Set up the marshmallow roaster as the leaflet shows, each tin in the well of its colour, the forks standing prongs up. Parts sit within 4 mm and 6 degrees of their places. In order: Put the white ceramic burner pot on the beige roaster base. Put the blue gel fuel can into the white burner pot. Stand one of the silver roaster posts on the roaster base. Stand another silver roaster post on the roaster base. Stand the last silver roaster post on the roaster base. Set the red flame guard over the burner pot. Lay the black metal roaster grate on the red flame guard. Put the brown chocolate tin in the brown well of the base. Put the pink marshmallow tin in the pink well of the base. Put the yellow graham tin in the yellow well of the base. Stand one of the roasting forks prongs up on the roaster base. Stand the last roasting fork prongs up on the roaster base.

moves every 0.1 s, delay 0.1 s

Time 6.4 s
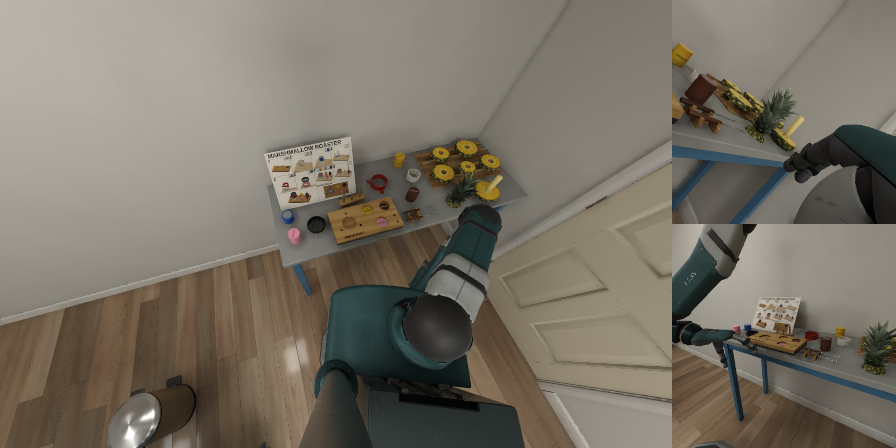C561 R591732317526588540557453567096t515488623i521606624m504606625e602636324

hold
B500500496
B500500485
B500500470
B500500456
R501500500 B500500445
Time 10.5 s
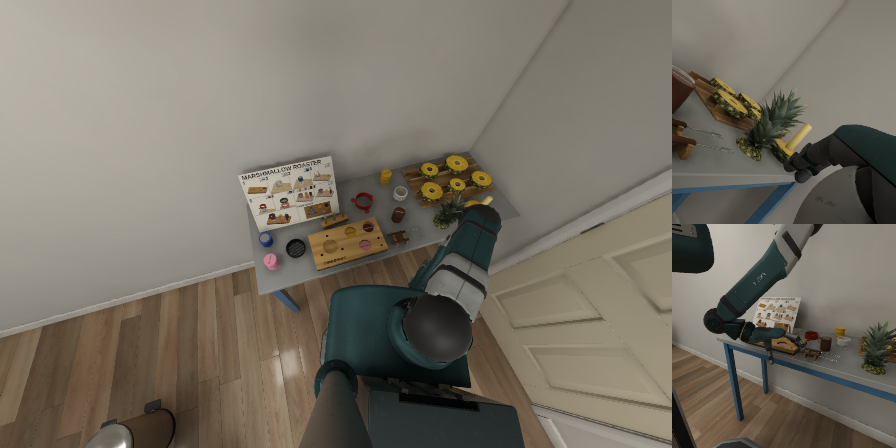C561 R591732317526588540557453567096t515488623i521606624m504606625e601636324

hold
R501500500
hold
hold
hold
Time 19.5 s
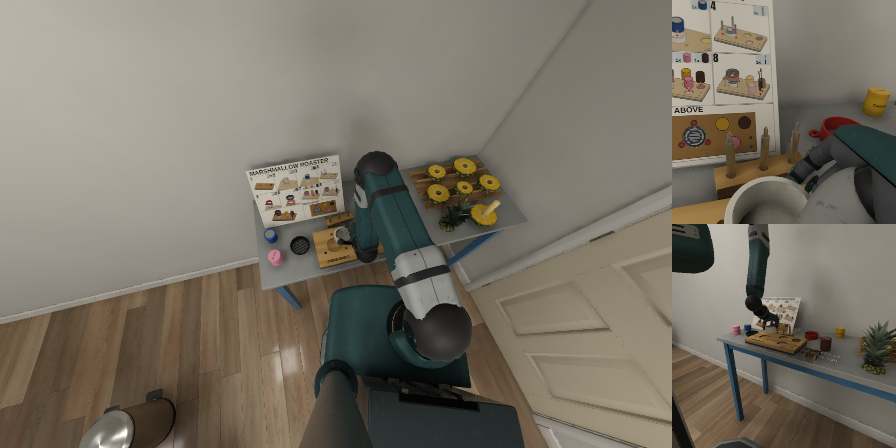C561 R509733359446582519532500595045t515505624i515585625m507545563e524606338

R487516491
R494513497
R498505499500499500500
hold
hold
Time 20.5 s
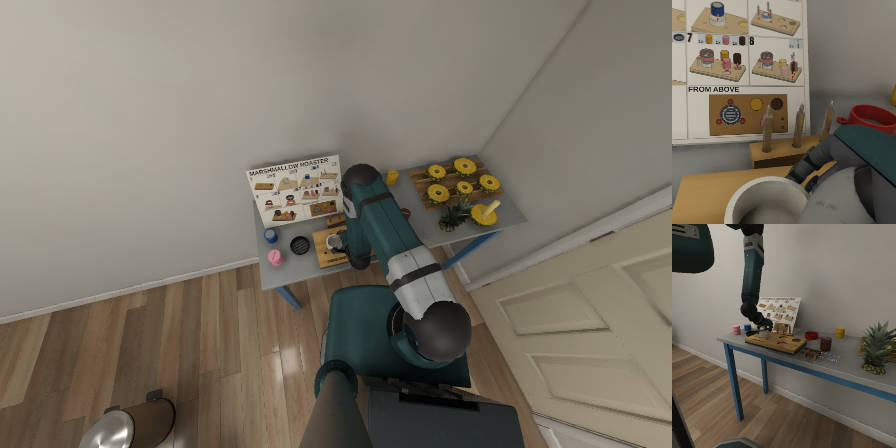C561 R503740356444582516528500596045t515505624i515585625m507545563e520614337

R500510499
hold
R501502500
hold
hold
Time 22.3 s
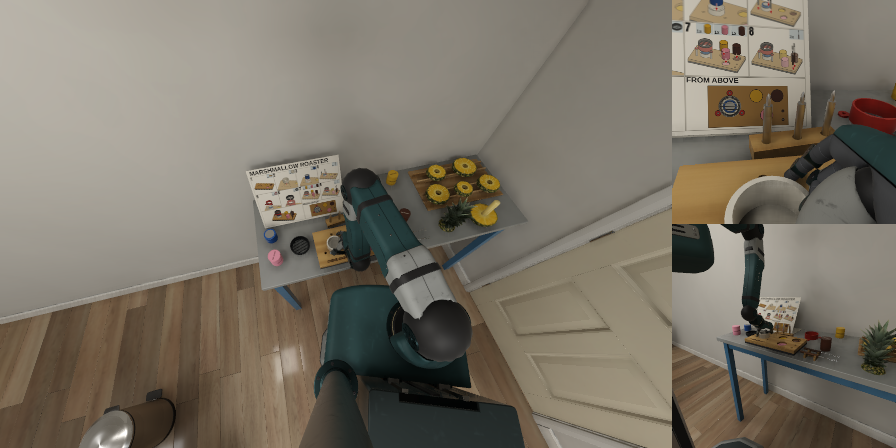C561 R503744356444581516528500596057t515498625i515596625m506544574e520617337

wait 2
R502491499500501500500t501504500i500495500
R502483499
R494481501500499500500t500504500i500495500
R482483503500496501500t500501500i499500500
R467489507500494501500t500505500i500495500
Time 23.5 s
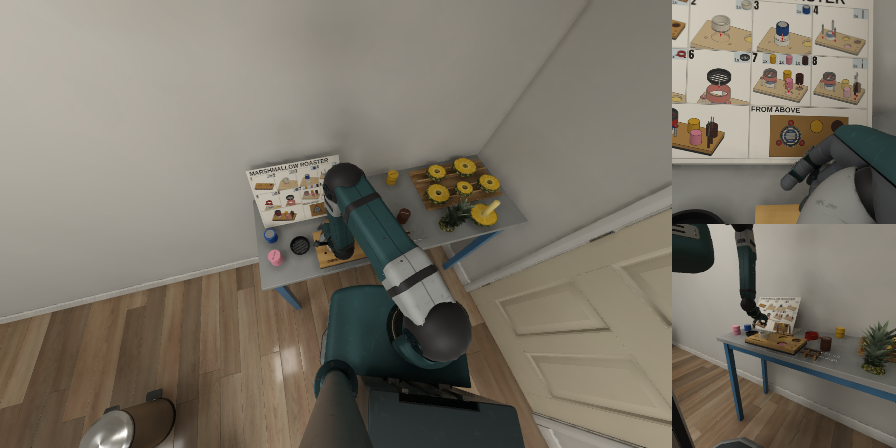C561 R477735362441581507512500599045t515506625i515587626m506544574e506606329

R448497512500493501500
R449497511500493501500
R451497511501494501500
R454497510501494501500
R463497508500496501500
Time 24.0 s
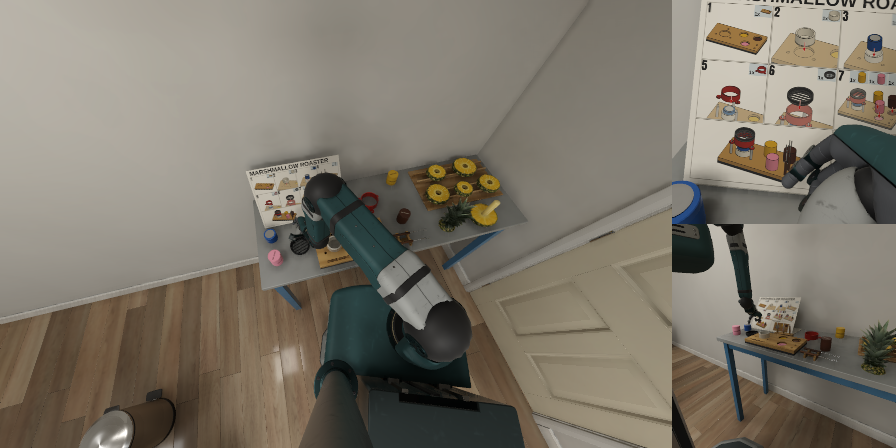C561 R449733367439580499499500600047t515504625i515589626m506544574e497608323

R475498505500497500500
R488499503
hold
hold
hold
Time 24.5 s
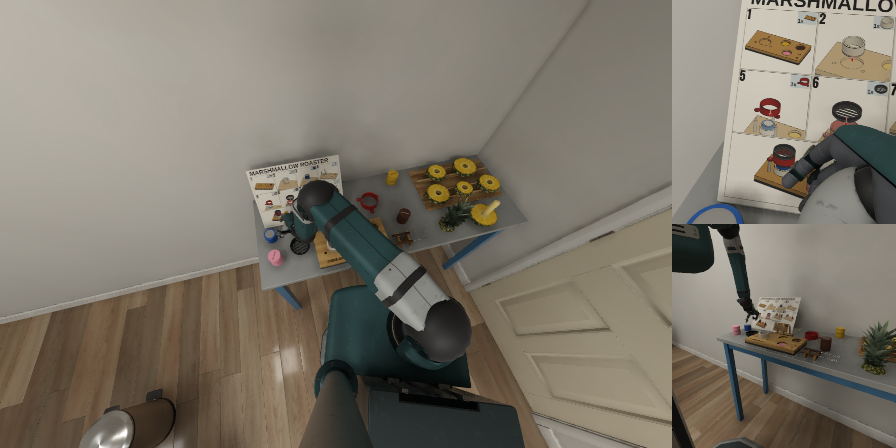C561 R440733369440580497495500600047t515504625i515589626m506544574e495609321

R494504499
R488509498500498500500
R483514498500497500500
R480516498500497500500
R480516498500497500500
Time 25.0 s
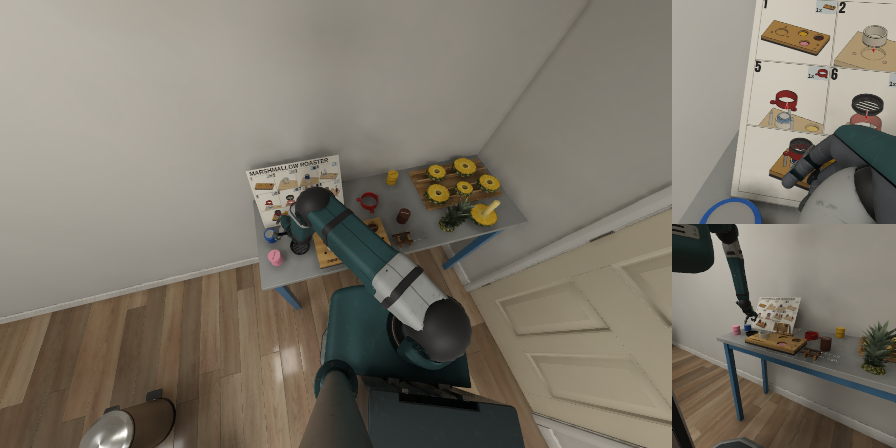C561 R433738368440580495491500600047t515504625i515589626m506544574e492616319

R482514498500498501500
R485512498500498501500
R488510498
R494506499500499500500
hold
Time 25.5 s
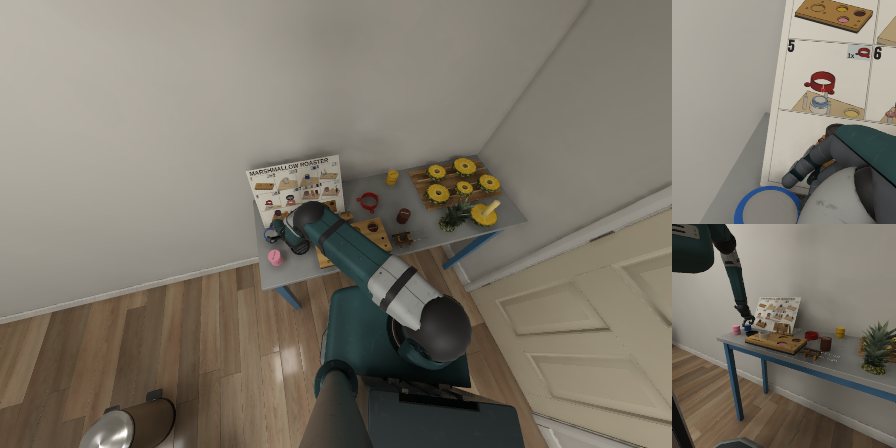C561 R426744367439579493488500599047t515504625i515589626m506544574e490625317

hold
Rt500504500i500496500
R500500500
Ri500496500
Rt500503500i500496500
Rt500503500i500495500
Rt500503500
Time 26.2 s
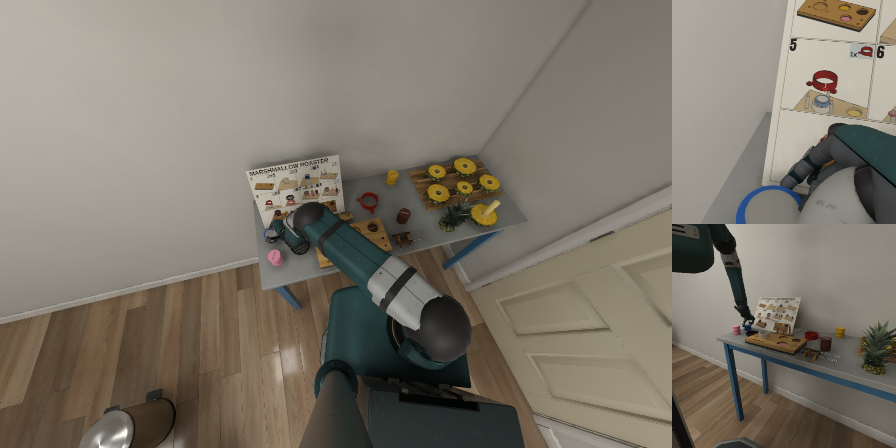C561 R426744367439579493488500599040t515509625i515584626m506544574e490625317

Rt500503500i500501500
Rt500503500i500502500
Rt500499500i500499500
Rt500504500i500492500m500500499
Rt501510499i501486499m500500497
Rt501515498i502484498
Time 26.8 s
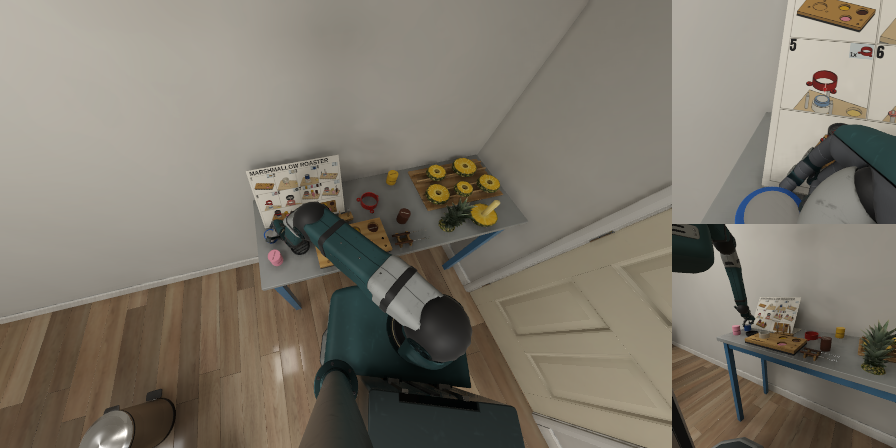C561 R426744367439579493488500599035t515511625i515580626m506544573e490625317

R500498500t501515498m500500497
R501491500t501517498i501483497m500500497
R503482500m500500497
R512476498500501500500t501517498m500500497
R522475496500502500500m500500497
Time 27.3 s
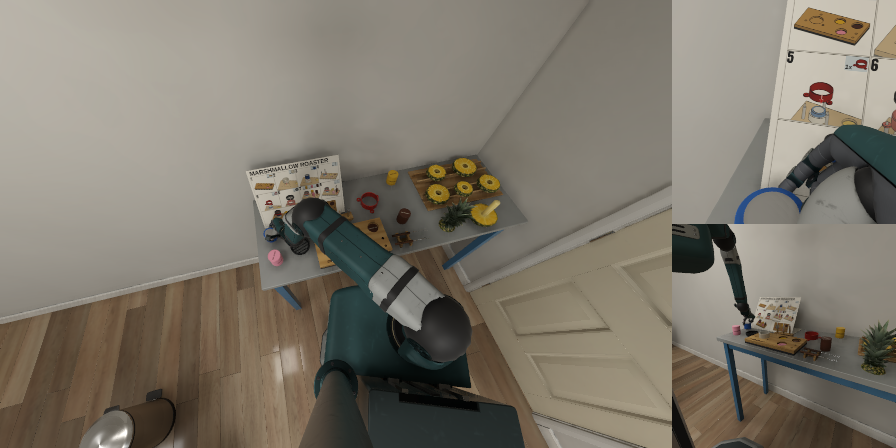C561 R428738367439579493489500599034t515512624i515579625m506544569e491617318

R534479494500504500500
R544486492500505500500m500500497
R549490491500506500500
R549491490500506500500m500500497
R549491491500506500500
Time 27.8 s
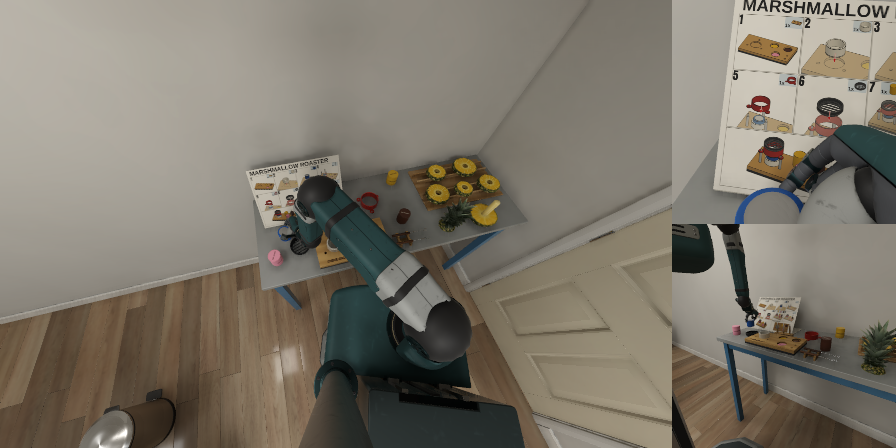C561 R451730363439579499498500600034t515512624i515579625m506544565e497604322

R549492491499507500500
R550492491499508500500m500501499
R550492491500508500500
R550492491500508500500
R550492492500509500500
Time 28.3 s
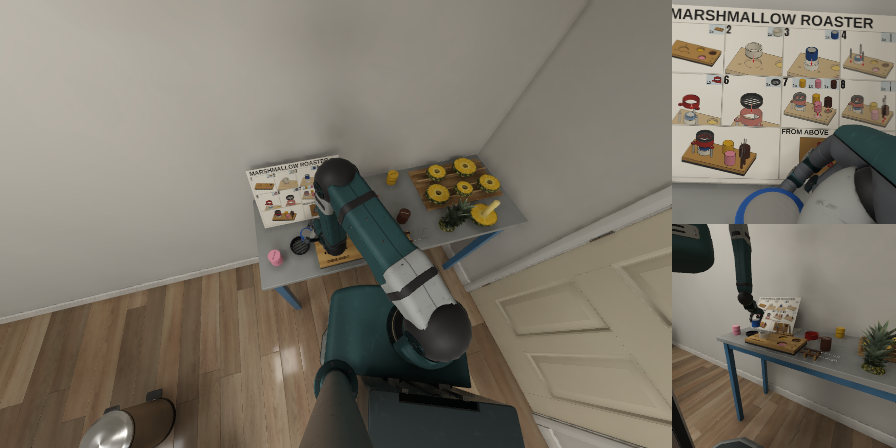C561 R478725359439579508513500599035t515512624i515579625m506545563e507597328

R550492492500509500500
R548493492500509500500
R541497493500508500500
R532503494500507500500
R520510497500505500500
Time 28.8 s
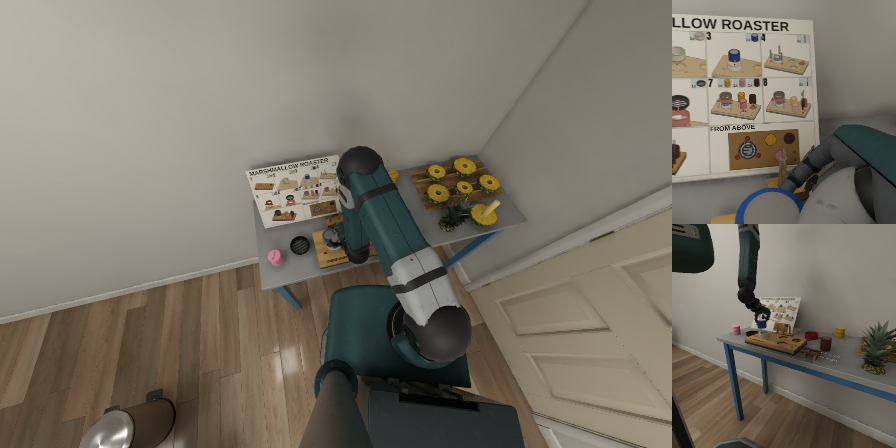C561 R501723356441579517528500596035t515512624i515579625m506545563e519597334

R510514499
R504511499
hold
hold
hold
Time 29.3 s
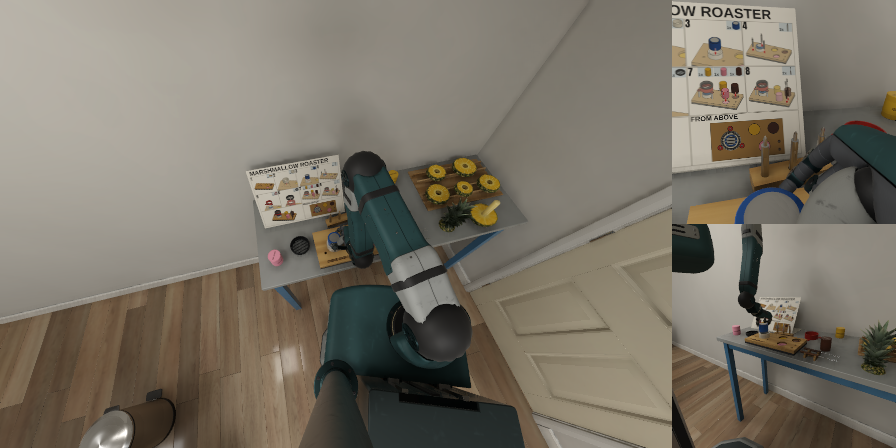C561 R503727355442579519530500595035t515512624i515579625m506545563e521602336

R501501502
R501504503
R501505502
R501505500
R500506500500500500500
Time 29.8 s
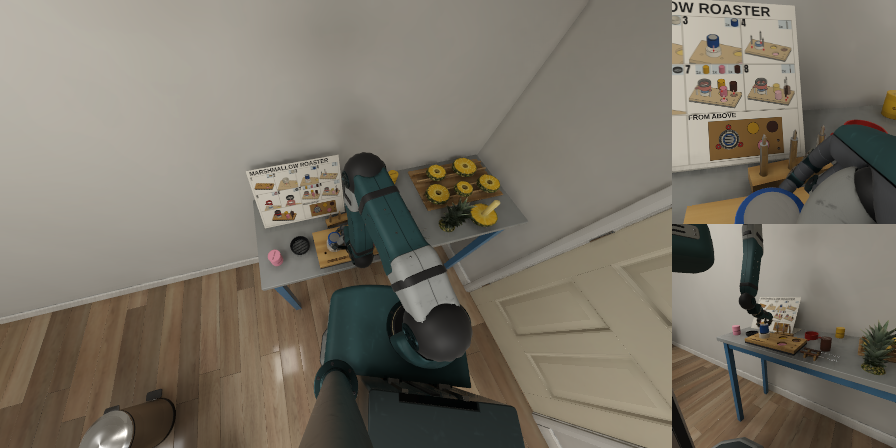C561 R504729356442579519530500595035t515512624i515579625m506545563e521604336

R500508500
R500509500
R501509499
R501509500
R500510500
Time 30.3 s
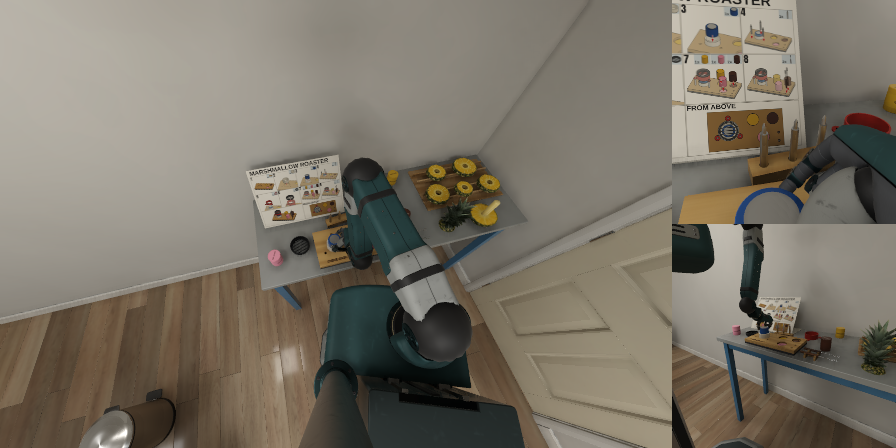C561 R504734356442579519530500595035t515512624i515579625m506545563e521609337

R500510500
R500508500
R501505499
hold
hold
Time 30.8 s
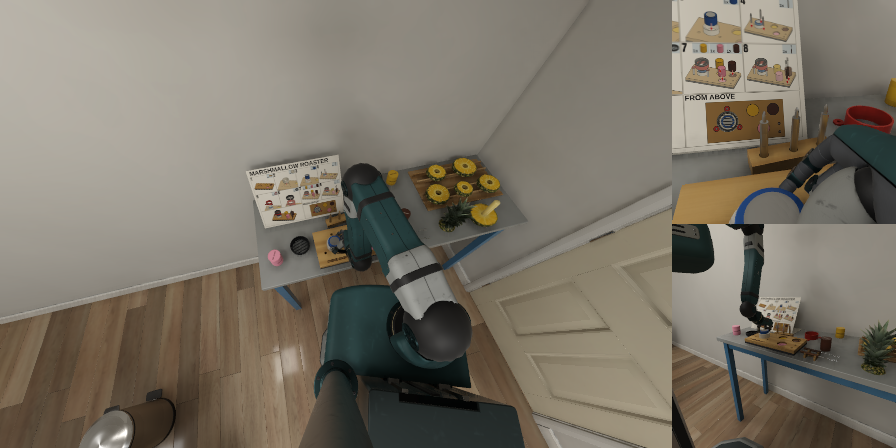C561 R504738356442579519530500595035t515512624i515579625m506545563e520613337

hold
R500500500t500509499i501492499
Rt500501500i500499500
R500500500t500498500i500502500
Rt500496500i500504500
Rt500490500i500511500m500499503
Rm500499507
Rt500496500i500506500m500498507
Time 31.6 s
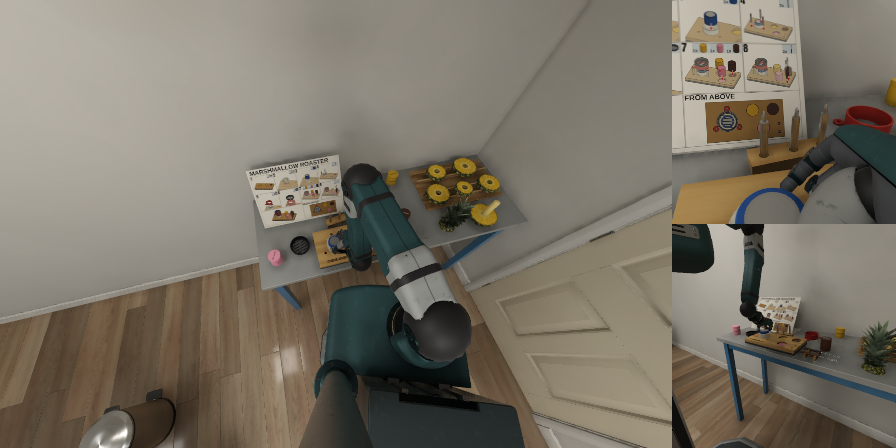C561 R504738356442579519530500595046t515505624i514587626m506544564e520613337

Rm500500506
Ri501500500m500500505
hold
hold
R500501500m500500501
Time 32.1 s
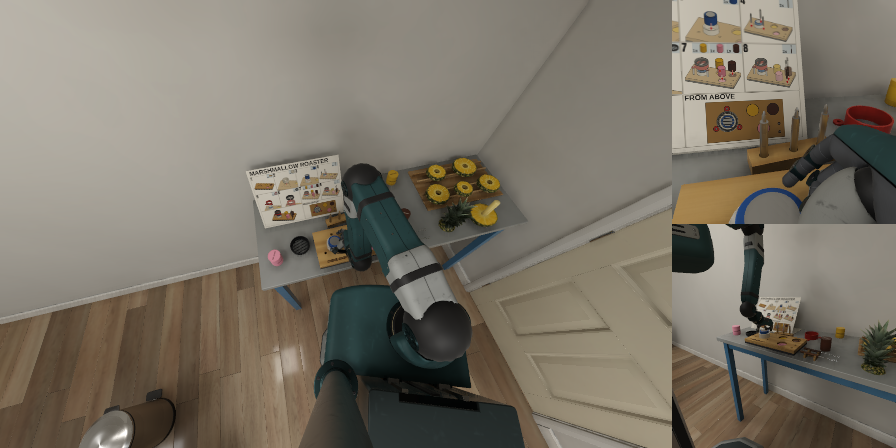C561 R504738356442579519530500595049t515503624i515591625m506543573e520613337

hold
R500500500
hold
R503495499
R506486498500501500500
R509479498500501498500
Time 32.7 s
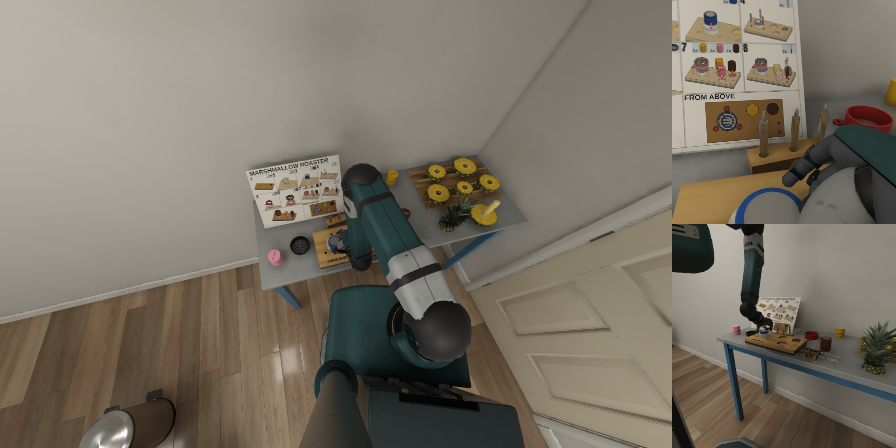C561 R504737356442579519531499595049t515503624i515591625m506543574e521610337

R510476499500500496500
R507476503500497494500
R503479509500494491500
R500482515499491488500
R498484519499489486500
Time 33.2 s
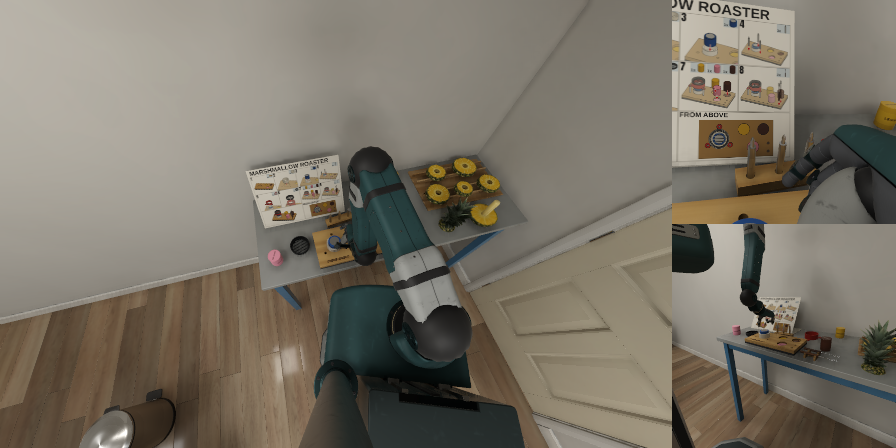C561 R508725358451586516525496597049t515503624i515591625m506543574e525594336

R496487523499488486500
R495490526499487486500
R493492527500487486500
R492494528500486486500
R491496529499486487500
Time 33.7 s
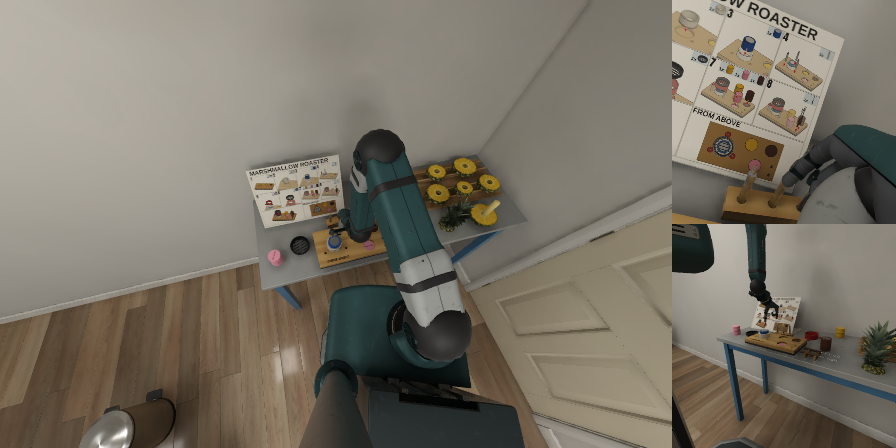C561 R506720371472596506500493600049t515503624i515591625m506543574e526584332

R491498530499486487500
R491499530499486488500
R491499529499486488500
R492499524499488490500
R494499518500491493500
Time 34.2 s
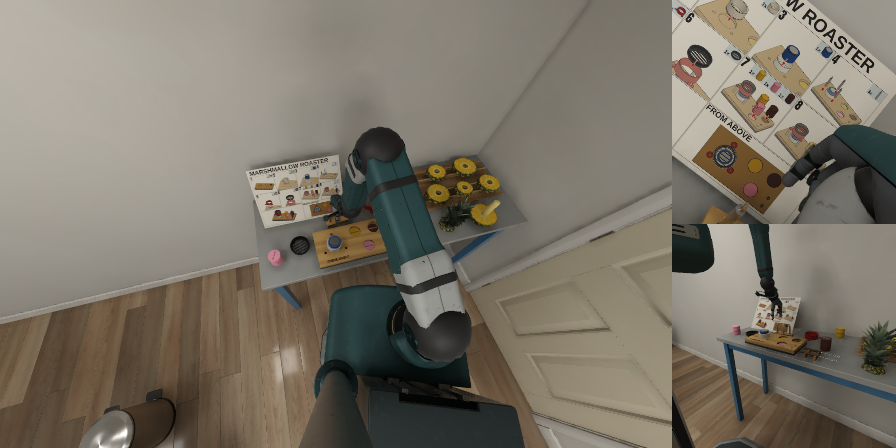C561 R502719386495600500473498596049t515503624i515591625m506543574e525584332

R496499511500495496500
hold
R500500501
hold
R500500500
Rm500500501
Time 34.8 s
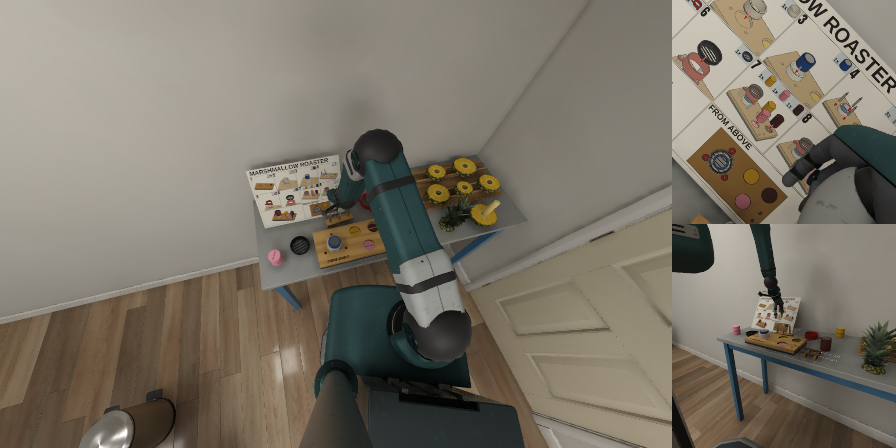C561 R500719390500600500467500594049t515503624i515591625m506543574e525585332

Rt500496500i501504500m500501512
Rt500491500i503510500m499511532
Rt501487499i505513499m498540547
Rt501489499i505508500m498559538
Rt500493499i503505499m499552519
Rm500525502
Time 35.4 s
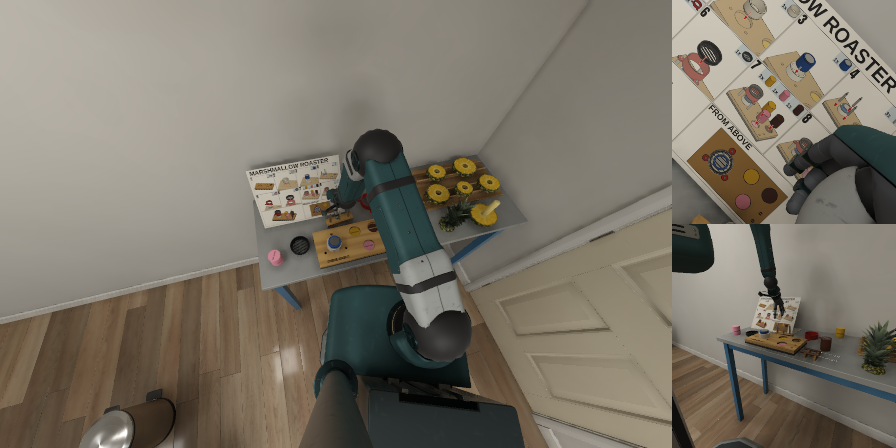C561 R500719390500600500467500594091t515490623i521604625m504588626e525585332

Rm500510499
hold
R500501500t500511501i500488501m500489500
R499504500500499500500t500516501m500488500
R499506499t500515501i500488500m500488500
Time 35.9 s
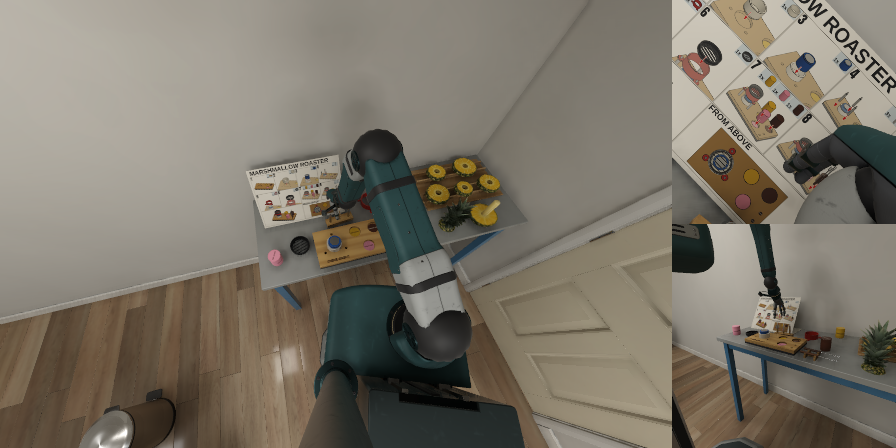C561 R500719390500600500467500594090t515494624i521598626m504599625e525585333

R499507499t500512500i500490500m500488500
R498506499t500513500i500489500m500488500
R498506499t500513500i500489500m500488500
R499506500t500512500i500489500m500488500
R499506500t500510500i500488500m500488500
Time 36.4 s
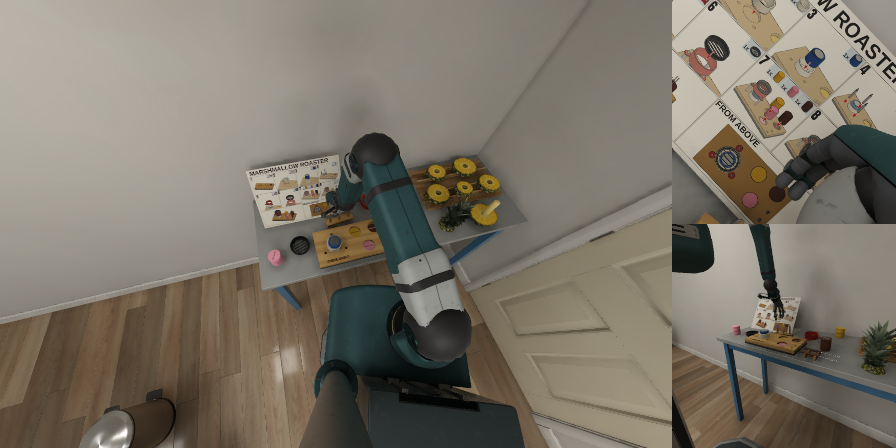C561 R499723389500600500466500594051t515515624i521581626m504581625e524589334

R498506500500499500500t500509500i500488500m500488500
R498506499t500509500i500494500m500495500
R499506499t500503500i500494500m500495500
R499506499t500503500m500497500
R499506499t500501499i500497499m500498499
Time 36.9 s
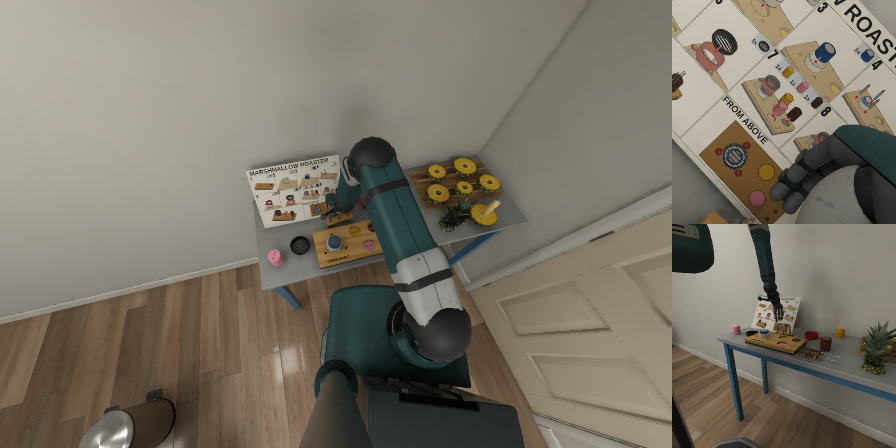C561 R499726389500600500466500594027t515526625i521567626m504568626e523591334

R499506500t501507498i500494498m500497499
R499506500t500502500i500498500m500499500
R499506499500499500500t500505500i500496500m500498500
R498506499t500508498i500495499m500497499
R498506499t500498500i500502500m500501500
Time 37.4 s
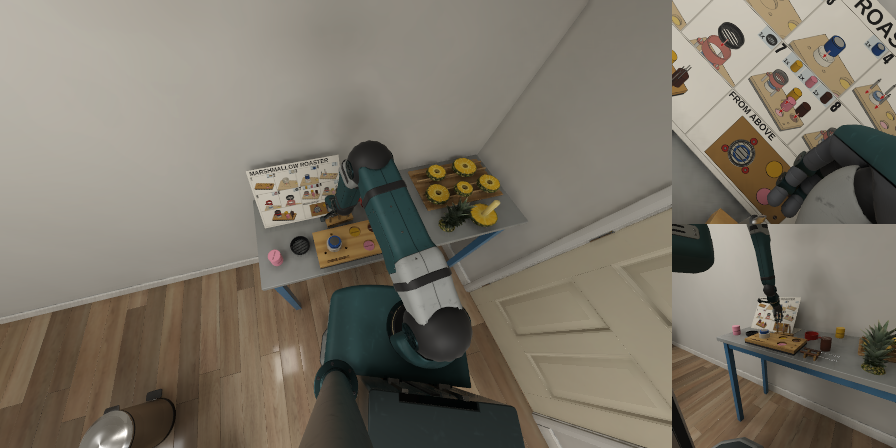C561 R498730389500600500465501594017t515531624i521562625m504564625e522595335

R499506499t500496501
R499506500m500502501
R499506500
R499506500
R499506499
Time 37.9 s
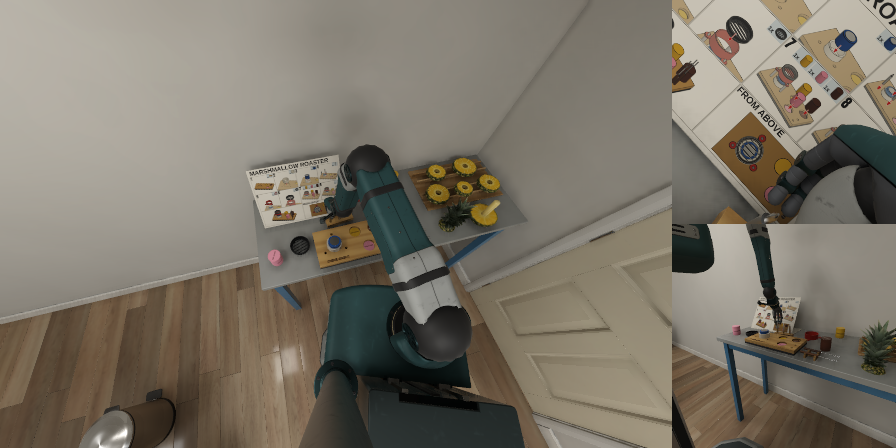C561 R497733389500600499465500594021t515529624i521565625m504565625e522598335

R499506499501499500500
R499506499
R499506500
R499505500
hold
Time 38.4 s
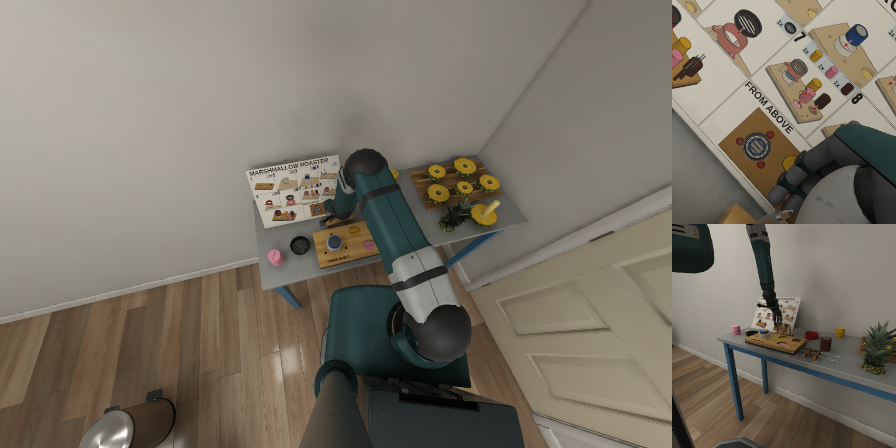C561 R497736389500600500464500593021t515528624i521565625m504565625e521601336

hold
hold
Rt500506500i500496500m500495500
hold
Ri500496500m500495500
Rt500505500i500496500m500495500
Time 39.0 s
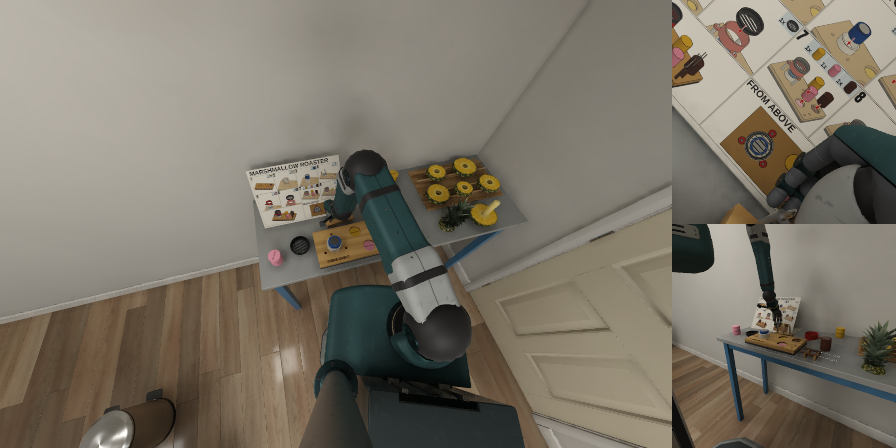C561 R496737388500600500464500593012t515534625i521561625m504561625e521601336

Rt500504500i500496500m500495500
Ri500496500
Rt500504498i500498499m500499499
Rt500507497i500497498m500498498
R500496500t501508497
